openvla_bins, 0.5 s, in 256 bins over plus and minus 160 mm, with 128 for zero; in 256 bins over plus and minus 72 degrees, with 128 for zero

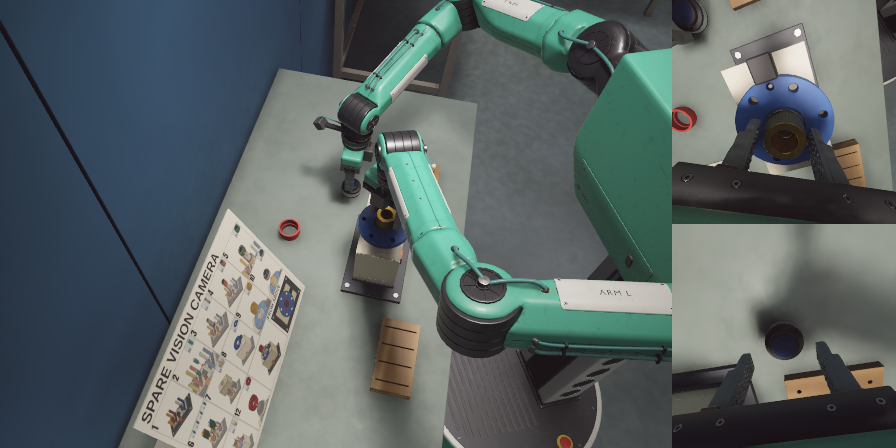R 41 -124 1334, -4 56 83, 22 -80 55, 68. L 108 -18 1141, -4 56 83, 75 57 -35, 52. Base. Camera 1115, 3 -55 -83

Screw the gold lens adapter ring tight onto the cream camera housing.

128 128 128 128 128 128 158 128 128 128 132 69 40 120 128 128 128
